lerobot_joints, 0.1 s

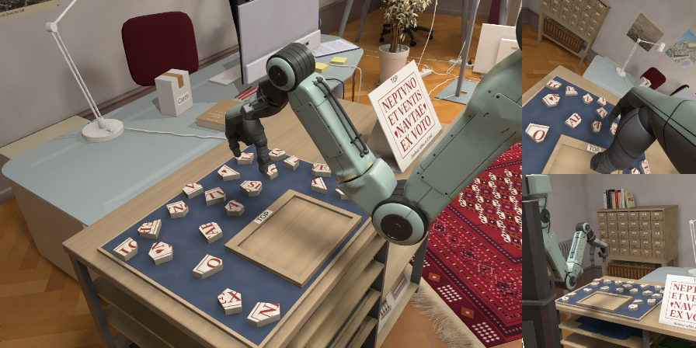R joints 13 19 125 -12 -108 13, 585 -138 256, 0 1 -100, 84 -54 -1, 51, tips 20 4 149, 19 95 150, 8 53 90, -13 48 80. Torso joints 741. Base. Camera 276 681 777, 27 -79 -55, -96 -29 -5
{"j1.pos": 13.0, "j2.pos": 19.0, "j3.pos": 124.7, "j4.pos": -11.8, "j5.pos": -108.3, "j6.pos": 12.9, "grip.pos": 45, "thumb_x.pos": 19.8, "thumb_y.pos": 3.6, "thumb_z.pos": 148.9, "index_x.pos": 19.4, "index_y.pos": 95.3, "index_z.pos": 149.9, "middle_x.pos": 7.8, "middle_y.pos": 52.7, "middle_z.pos": 89.5, "ring_x.pos": -13.2, "ring_y.pos": 48.5, "ring_z.pos": 79.9, "t1.pos": 741.4, "forward.pos": 0.0, "left.pos": 0.0, "turn_left.pos": 0.0}

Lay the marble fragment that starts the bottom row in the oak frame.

{"j1.pos": 16.6, "j2.pos": 19.5, "j3.pos": 118.5, "j4.pos": -20.8, "j5.pos": -105.3, "j6.pos": 23.4, "grip.pos": 37, "thumb_x.pos": 19.8, "thumb_y.pos": 12.7, "thumb_z.pos": 148.9, "index_x.pos": 19.4, "index_y.pos": 93.6, "index_z.pos": 149.9, "middle_x.pos": 7.7, "middle_y.pos": 52.7, "middle_z.pos": 89.7, "ring_x.pos": -13.0, "ring_y.pos": 48.7, "ring_z.pos": 80.1, "t1.pos": 741.4, "forward.pos": 0.0, "left.pos": 0.0, "turn_left.pos": 0.0}
